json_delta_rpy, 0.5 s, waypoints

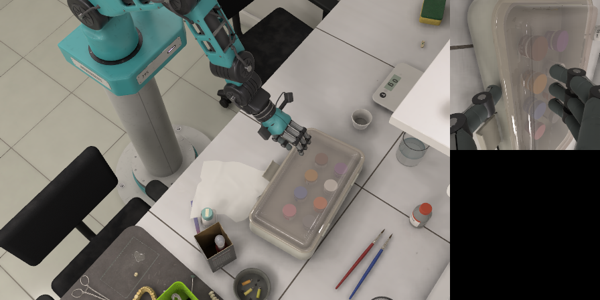R 627 61 77, 67 8 -73, 73 9 68, 46, tips 0 -31 122, 19 30 123, 0 30 123, -19 30 123. Camera 973 -487 1231, -37 32 -87, 77 63 -9

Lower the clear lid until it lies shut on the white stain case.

{"arm": {"position": {"x": -53.9, "y": -6.6, "z": 77.1}, "rotation": {"roll": -0.4, "pitch": 1.3, "yaw": 0.0}, "grip": 0.77, "thumb": {"thumb_x": 0.0, "thumb_y": -19.7, "thumb_z": -0.7}, "index": {"index_x": 0.0, "index_y": 19.3, "index_z": 0.2}, "middle": {"middle_x": 0.0, "middle_y": 19.3, "middle_z": 0.2}, "ring": {"ring_x": 0.0, "ring_y": 19.3, "ring_z": 0.2}}}
